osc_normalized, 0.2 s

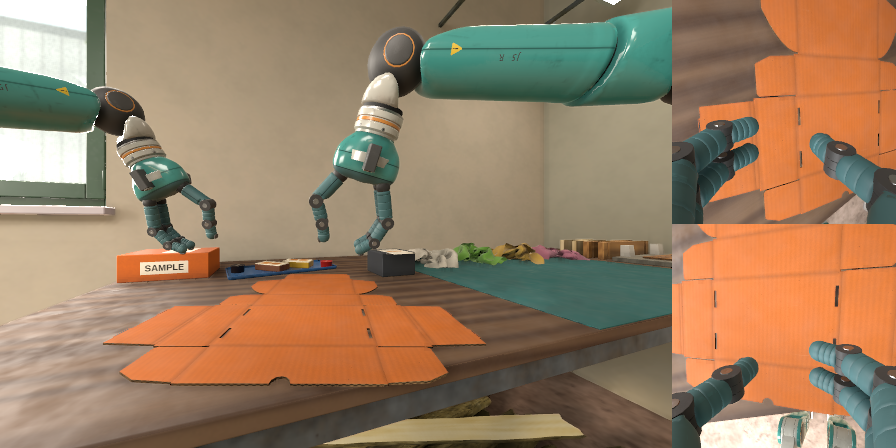R 518 -11 144, 24 28 -93, 7 -96 -27, 39, tips 0 -29 146, 12 27 147, -12 27 147. L 596 258 140, 21 -43 -88, -11 -90 41, 39, tips 0 29 146, 12 -27 147, -12 -27 147. Base. Head 0 0. Camera 183 0 164, 100 0 0, 0 -100 0

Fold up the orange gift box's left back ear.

[0.026, 0.070, -0.069, 0.000, 0.020, 0.000, 0.54, 0.000, 0.016, 0.000, 0.000, -0.016, 0.000, 0.000, -0.017, 0.000, 0.082, -0.027, -0.091, 0.000, 0.066, 0.000, 0.37, 0.000, 0.000, 0.000, 0.000, 0.000, 0.000, 0.000, 0.000, 0.000, 0.000, 0.000, 0.000, 0.000, 0.000]
